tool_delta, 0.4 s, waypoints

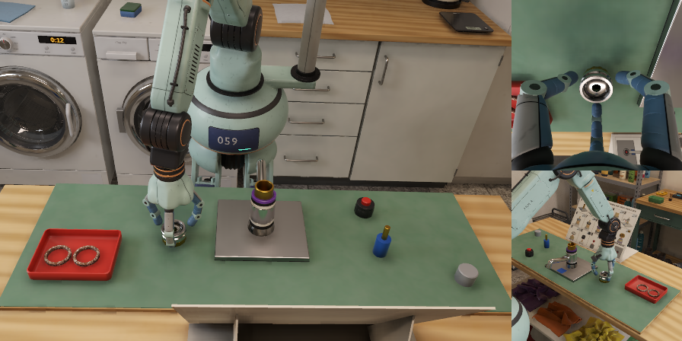R -138 716 708, -1 100 1, 88 1 -48, 64, tips 0 -40 146, 35 20 147, -35 20 147. Base. Camera 764, 3 62 79, 100 -5 0

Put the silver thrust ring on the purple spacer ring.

R500500500500500500487t500507500i494496500m506496500 B500500500
